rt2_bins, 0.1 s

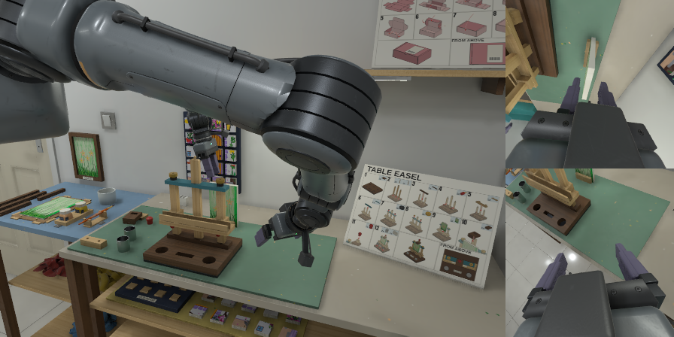R 487 -238 204, 28 68 -68, 93 -38 0, 94. L 669 249 220, 12 -24 -96, 90 43 0, 36. Base. Camera -92 -727 605, 68 68 -29, 71 -71 0

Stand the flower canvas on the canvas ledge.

0 128 128 128 128 128 128 1 129 126 118 128 128 128 156 128 128 128
